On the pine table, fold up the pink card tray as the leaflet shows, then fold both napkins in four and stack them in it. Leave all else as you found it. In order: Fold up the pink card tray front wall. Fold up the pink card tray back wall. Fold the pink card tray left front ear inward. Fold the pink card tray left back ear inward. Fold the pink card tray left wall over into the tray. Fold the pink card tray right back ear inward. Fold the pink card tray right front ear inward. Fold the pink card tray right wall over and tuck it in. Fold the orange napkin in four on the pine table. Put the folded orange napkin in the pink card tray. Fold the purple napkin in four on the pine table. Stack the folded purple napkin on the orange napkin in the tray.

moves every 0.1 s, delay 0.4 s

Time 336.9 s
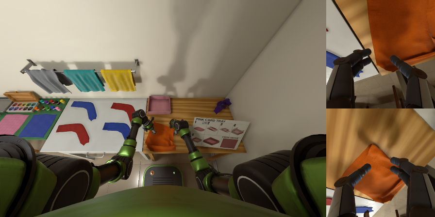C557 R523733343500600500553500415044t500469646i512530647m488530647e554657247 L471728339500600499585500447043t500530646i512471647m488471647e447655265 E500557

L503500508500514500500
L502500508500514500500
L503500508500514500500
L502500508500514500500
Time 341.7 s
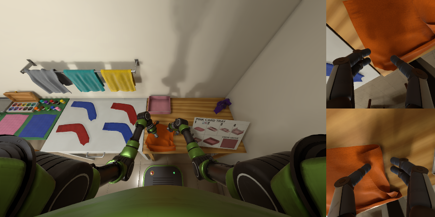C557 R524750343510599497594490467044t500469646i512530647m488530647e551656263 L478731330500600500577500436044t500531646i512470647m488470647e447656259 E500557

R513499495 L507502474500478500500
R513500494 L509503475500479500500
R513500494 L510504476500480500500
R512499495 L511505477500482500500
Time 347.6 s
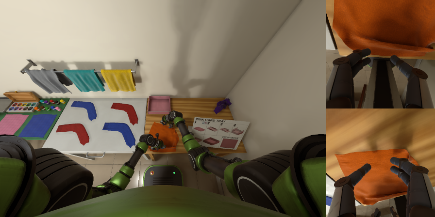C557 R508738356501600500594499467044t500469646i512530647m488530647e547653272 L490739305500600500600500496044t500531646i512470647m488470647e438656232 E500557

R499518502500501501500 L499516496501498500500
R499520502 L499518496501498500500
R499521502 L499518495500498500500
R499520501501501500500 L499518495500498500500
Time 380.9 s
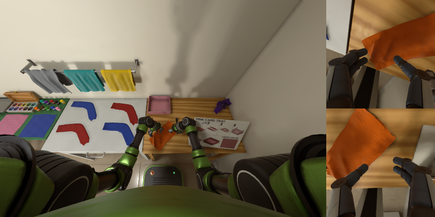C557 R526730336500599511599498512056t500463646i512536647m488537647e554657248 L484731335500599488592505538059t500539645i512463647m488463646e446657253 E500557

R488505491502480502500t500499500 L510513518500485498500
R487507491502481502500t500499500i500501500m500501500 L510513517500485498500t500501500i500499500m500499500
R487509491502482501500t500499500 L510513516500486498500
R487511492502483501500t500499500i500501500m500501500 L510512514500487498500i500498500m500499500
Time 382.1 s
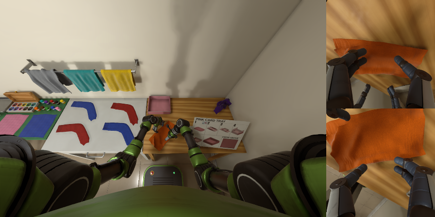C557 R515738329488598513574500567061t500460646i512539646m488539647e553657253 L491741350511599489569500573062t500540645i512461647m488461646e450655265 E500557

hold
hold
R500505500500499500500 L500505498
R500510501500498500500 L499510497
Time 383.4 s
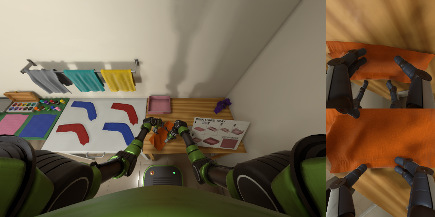C557 R513747329486598512566500575062t500460646i512539646m488540647e551656259 L491747349511599489569500573062t500540645i512461647m488461646e451655267 E500557

R500505499 L500505499
R500504499
L500503499
hold
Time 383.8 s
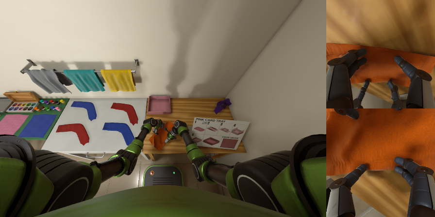C557 R513750330485598512565500576062t500460646i512539646m488540647e551656261 L491751349511599489569500573062t500540645i512461647m488461646e451654269 E500557

Li500500501
hold
Rm500501501
R500502499t500503500i500498500m500498501 Lt500497500i500502501m500502500
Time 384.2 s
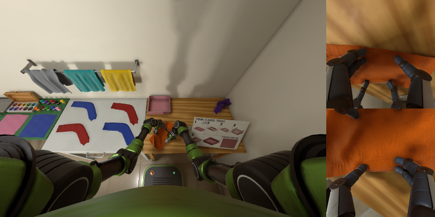C557 R513751330486598513565500576062t500460646i512539646m488539646e551656262 L491751349511599489569500573063t500540645i512460646m488461646e451654271 E500557

R501502500t500508499i500494499m500494500 L501503499t500491499i500507500m500506500
R501502501t500515498i500489499m500489500 L501503500t500484497i500512499m500512498
R502502501t500522495i500483497m500482498 L502503501t500478495i500520498m500518497
R502502501t500520494i500483497m500481497 L503502502t500480495i500521498m500517497
R502502501t500512497i500488498m500486498 Lt500489498
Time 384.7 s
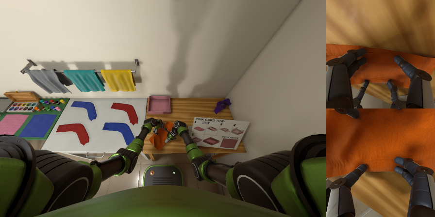C557 R513751330486598513565499576061t500461646i512539646m488539646e551656262 L491751350511599489568501573062t500539645i512460646m488461646e451654271 E500557

R502501501t500503500i500495500m500494500 L503501501t500497500i500507500m500505500
R503500501t500493503i500504502m500503502 L503501501t500507503i500498502m500496502
R503500501t500488505i500508503m500507503 L503500501t500512504i500493503m500492503
R503500502t500487504i500509502m500509503 L503501501t500513504i500491503m500491502
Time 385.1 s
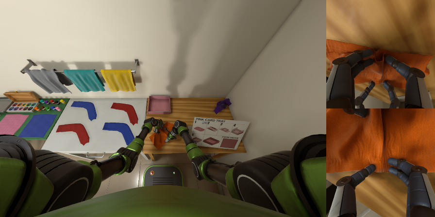C557 R514751331486598512565500576019t500484640i512520643m488521643e551656263 L492752350511599489569501573019t500515641i512479644m488480644e452653271 E500557

R503500502t500494502i500504501m500507503 L503501501t500506503i500494503m500496502
R503501502t500498501m500508503 Lt500502501i500494503m500499501
R503501502t500503500i500498500m500502502 L502502500t500497500i500499502m500502500
R503502502t500511497i500492498m500495499 L502503500t500489497i500507499m500509498
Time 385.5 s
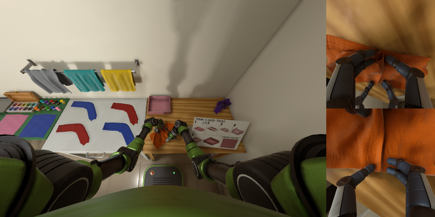C557 R514751332485598512565500576031t500475645i512525646m488521644e551656264 L493751351511599490569500573032t500525644i512478645m488475646e452653273 E500557

R503502502t500519494i500486497m500489498 L503503501t500481494i500514497m500515496
R503502502t500521492i500484495m500486496 L503503501t500480492i500517496m500517495
R503501502i500487496m500487497 L504502502t500485494i500514497m500514496
R502500502t500509497i500491498m500491498 L503501501t500492497i500509498
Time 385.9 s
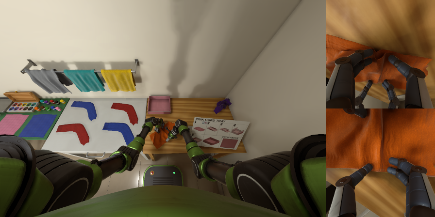C557 R515751332485598512565500576033t500474645i512526646m488522645e551655264 L494751352511599490569500573034t500526645i512475646m488474647e453653273 E500557

R502499502i500493499m500493499 L503500501t500500502i500502501m500502501
R502499501t500503501i500496500m500496500 L502499501t500504504i500498502m500499502
R503499502t500506499i500493499m500493499 L502500501t500499501i500502501m500503500
R503500502 L502500502t500495499i500505500m500505499
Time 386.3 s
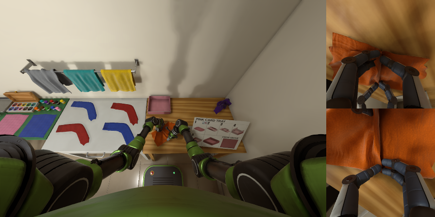C557 R516752333485598512565501576000t500494638i512510642m488508642e551655265 L495752352511599489569500573000t500506639i512491642m488490643e453652274 E500557

R503500502t500509497i500492498m500491497 L502501502t500491496i500508498m500508497
R502501501t500510496i500492497m500490496 L502501502t500489495i500509497m500510496
R502501501 L502501501t500488495i500509497m500511496
Rt500510495i500493497m500489496 L502501501
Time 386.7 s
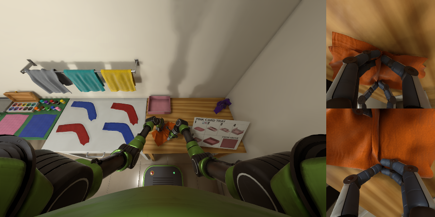C557 R517751334485598512565500576000t500494640i512507643m488507644e551655266 L495752353511599490569500573000t500508641i512492643m488491644e454652276 E500557

R501501500i500493497
Rt500511495 Li500510497
R501501499 L500501500t500488494
Ri500493497
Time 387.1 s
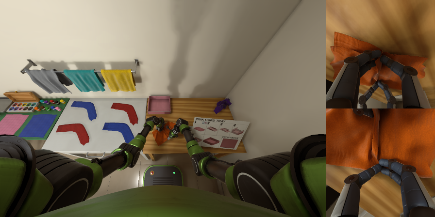C557 R517751335485598512565500576000t500495641i512505643m488507644e551655267 L496752354511599490569500573000t500507641i512492643m488491644e454652277 E500557

Rm500489495 Li500511496m500511495
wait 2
R500499498t500509496i500494498m500490496
R500497498i500495498
R500496498t500505499i500498500m500494498
R500495499t500495502i500505502m500502500
R500494499t500489504i500510503m500507502
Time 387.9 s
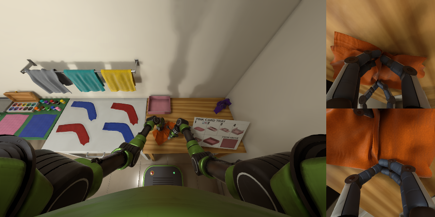C557 R517751335485598512565500576000t500495641i512504643m488507644e551655267 L496752354511599490569500573000t500506642i512492644m488491644e455651277 E500557

R500494499500501499500t500487504i500510503m500508502
R500494499t500488503i500510502m500510502
R500494499499501499500t500494501i500506501m500506501
R500494499499501499500t500494500i500506500m500507500 L500497498500500501500
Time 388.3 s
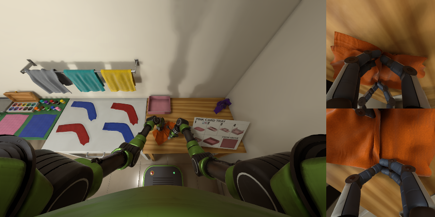C557 R517750335485598512565500576000t500492643i512508645m488509645e551655266 L496752354511599490569500573000t500506641i512494643m488492644e455651277 E500557

R500494499499501499500t500497500m500503500 L499493499501500501500
R501494499499501499500t500494500i500506500m500506500 L500489499501500502500t500488494m500511496
R501494499499501499500t500497500i500504500m500503500 L500486499502500502500t500493497i500505498m500507498
R501494498499501499500t500494500i500506500m500507500 L500485499502500502500t500499500i500501500m500502500
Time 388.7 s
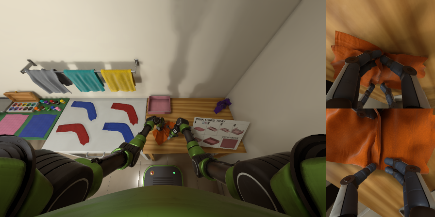C557 R518748335487598512566500575020t500481646i512518647m488518647e551655265 L496752354511599490569500573000t500506641i512494644m488492644e454651277 E500557

R500495498499501498500t500497500i500503500m500503500 L499486499502500502500t500498500
R500495498t500493500i500507500m500507500 L500486499502500502500i500502500m500503499
R500495499499501498500t500497500i500503500m500503500 L500486499
R500494499t500493500i500507500m500507500 L500487499502500502500t500497499i500503499
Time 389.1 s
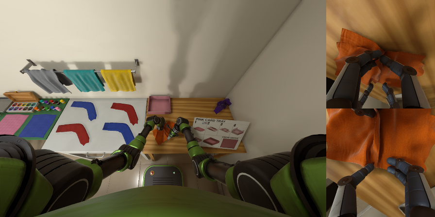C557 R518746334488599511567500574029t500476646i512523647m488522647e551655264 L496749354509599491569500573000t500506642i512494644m488492645e454652274 E500557

R500494499499501499500t500497500i500503500m500503500 L499487499m500504499
R501494499499501499500t500493500i500507500m500507500 L499486500502500502500
R501495499499501499500 L500486500
L500490499
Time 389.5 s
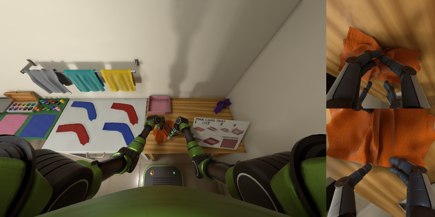C557 R518745334490599510568500574041t500470646i512529647m488529647e551655264 L496744354507600493569500573000t500506642i512493645m488492645e453654270 E500557

R500498499 L500495499501500501500t500496499i500504499
hold
hold
L500499499m500505498
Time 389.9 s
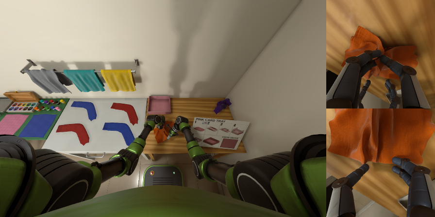C557 R518743334491599509568500573054t500464646i512535647m488535647e551656263 L496740354505600495569500573000t500506643i512493645m488492645e452654268 E500557

Lt500496498
R498498499500501500500 L500499499499500499500
R494497499500504499500
R489496499500506498500i500501500m500501500 L499499500498500498500
R487495500501508498500 L499499500498500497500
R486494500501508498500 L499499500498500497500
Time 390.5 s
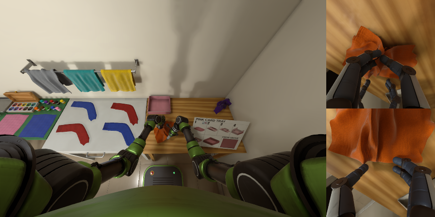C557 R518743334491599508569500573055t500463646i512535647m488535647e551656263 L496740354505600495569500573000t500506643i512493645m488492645e452654268 E500557

R486494500501509498500 L499500499497500497500
R488497500501507498500 L499500499497500497500
R492503500 L499500499497500497500
R497507500
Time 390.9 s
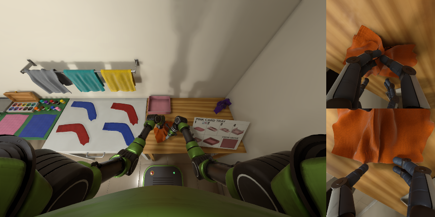C557 R515742334493599509573499568055t500463646i512536647m488536647e551656262 L496739354507600493569500573000t500506643i512493645m488492645e452654269 E500557

R499510499 L500499500499500498500
R500511499
R500511499
R500511499
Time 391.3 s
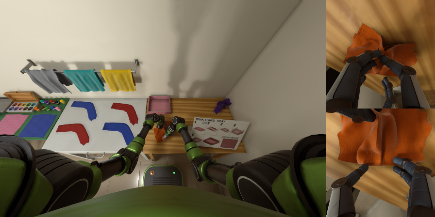C557 R512742334496599510578497563055t500463646i512536647m488536647e550656262 L496740354510599490569500573000t500506643i512493645m488492645e452654270 E500557

R500511499
R500510499
R500509499
R500507499
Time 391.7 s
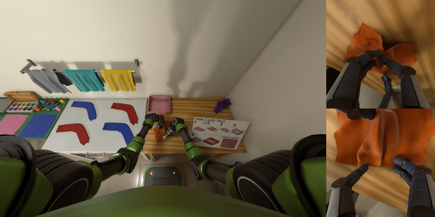C557 R512745334496599510578497563055t500463646i512536647m488536647e550655263 L496740354511599489569500573000t500506643i512493645m488492645e452654270 E500557

R500506499
R500506499
R500506499
R500505500
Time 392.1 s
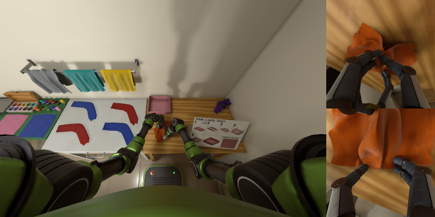C557 R512749334496599510578497563055t500463646i512536647m488536647e549655265 L496740354512599489569500573000t500506643i512493645m488492645e452654270 E500557

R500503499
Rt500499500
hold
hold
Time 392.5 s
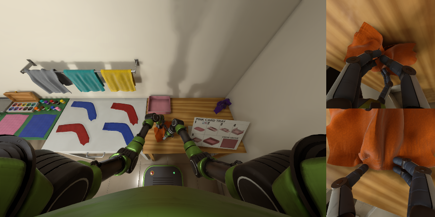C557 R512751334496599510578496563055t500463646i512536647m488536647e549655266 L496739354511599489569500573000t500506643i512493645m488492645e452654270 E500557

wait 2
Rt500500501i500499500m500499499
Rt500503500i500497500m500497500
Rt500508499i500494499m500493499
Rt500513497i500490498m500490498
Rt500511498m500492499
Rt500509498i500492499m500492499
Rt500504500m500496500
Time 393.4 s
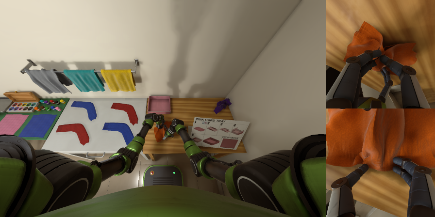C557 R512751335496599510578497563053t500464646i512535647m488534647e549655266 L496740354511599490569500573000t500506643i512493645m488493645e452654271 E500557

Rt500501501i500498501
Rt500498502i500501501m500501501
Rt500495502i500504501m500504501
Rt500493502i500505501m500505501
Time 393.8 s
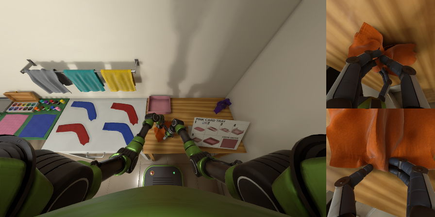C557 R512751334496599510578497563031t500476643i512525645m488525645e549655266 L496739354512599489569500573000t500506643i512493645m488493645e452654270 E500557

Rt500493501
Rt500493501
R500501499t500494501
Rt500494501
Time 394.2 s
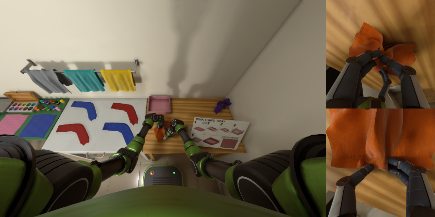C557 R512751335496599510578497563034t500475645i512527646m488526646e549655266 L496740354511599489569500573000t500506643i512493645m488493645e452654270 E500557

Rt500498500
Rt500506499i500495499m500496499
Rt500513497i500491498m500491498
Rt500518495i500486497m500486497
Rt500518494i500486496m500486496
Rt500512497i500489498m500490498
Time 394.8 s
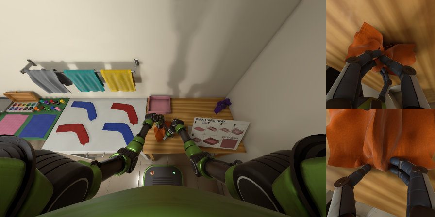C557 R512751335496599510578497563042t500470645i512529647m488528646e549655266 L496740354511599489569500573000t500506643i512493645m488493645e452654270 E500557

Rt500504500i500495500m500495500
Rt500498503m500499502
Ri500501501m500501502
Rt500497503i500501502
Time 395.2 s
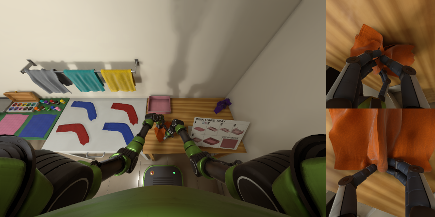C557 R512751334496599510578497563009t500489640i512515643m488515643e549655266 L496739354512599489569500573000t500506643i512493645m488493645e452654270 E500557

Ri500501501
Ri500500501
Rt500502500i500497500m500498500
R500500499t500506498i500494499m500494499
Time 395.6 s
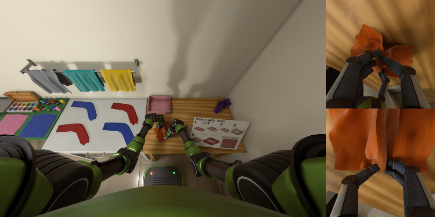C557 R512751334496599510578496563007t500489642i512513644m488513644e549655266 L496739354512599489569500573000t500506643i512493645m488493645e452654270 E500557

Rt500511495i500490496m500491497
Rt500514493i500488495m500488496
Rt500513494i500488495m500490496
hold
hold
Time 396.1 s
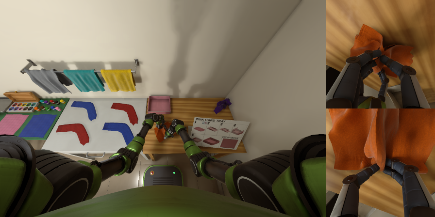C557 R512751334496599510578496563000t500492642i512510645m488509644e549655266 L496740354512599489569500573000t500506643i512493645m488493645e452654270 E500557

Rm500490496
Rt500512494
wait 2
R500495499500500501500 L499495500
R501490499 L498490500
R501484498500500502500 L498486501500501500500
R501481498500499502500t500512494i500489496 L498483501500502500500
R501478499500499503500 L499481503500503501500
R501477499501499503500 L499479503500504501500
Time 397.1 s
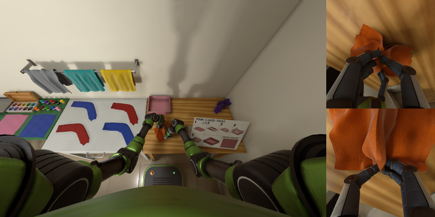C557 R512751334496599510578497563000t500494642i512508644m488507644e549655266 L496739354512599490569500573000t500506643i512493645m488493645e452654270 E500557

R501475499501500503500m500490496 L500477504501504501500
R501473500501501502500 L500475505501505501500
R500471500501502502500t500513494 L500474506501505501500
R500469500501503502500 L500474507501506501500
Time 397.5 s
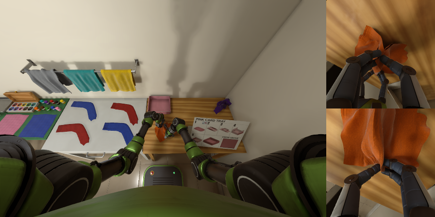C557 R512744334493599510577499563000t500494642i512507644m488507644e550656262 L495733355511599489571500571000t500506643i512493645m488493645e452654270 E500557

R499468502502504502500i500489495 L501473509501506501500
R499467503502504501500m500489495 L501474510502507501500i500504498
R498468504502504501500 L502474512502508502500
R498468504502504501500 L503475514503510502500
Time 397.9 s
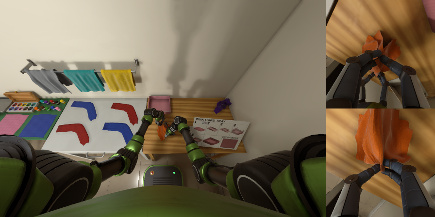C557 R512735335490599512578500562000t500494642i512508645m488507644e552656258 L495725357509599490574500567000t500506643i512493645m488492646e452654270 E500557

R497469505503506502500 L504475517503512502500
R497470507503509502500 L505475519504513502500t500494498i500506498m500507498
R496471510504512502500 L506476522504513502500t500492496i500507497m500508496
R496472514504513502500i500488495 L507478523504513502500t500490495i500509496m500510495
